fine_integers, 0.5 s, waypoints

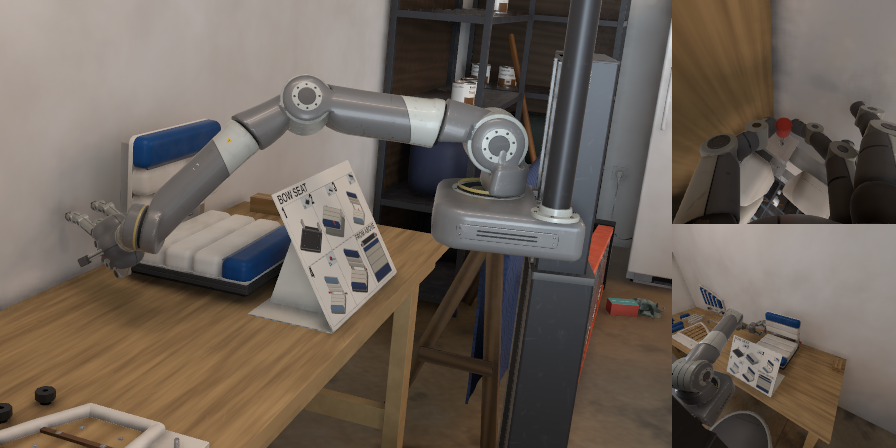R 862 74 85, 60 -67 -44, 51 -10 85, 14, tips 0 -20 175, 30 95 176, 0 17 178, -30 95 176. Base. Camera 137 1715 679, 13 -95 -28, -99 -15 7
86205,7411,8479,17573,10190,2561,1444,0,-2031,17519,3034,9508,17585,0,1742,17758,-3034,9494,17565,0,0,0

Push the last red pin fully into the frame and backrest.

85884,5918,8440,17583,10184,2558,35,0,214,16548,3034,9477,17598,0,-1637,15978,-3034,9538,17581,-1,0,1
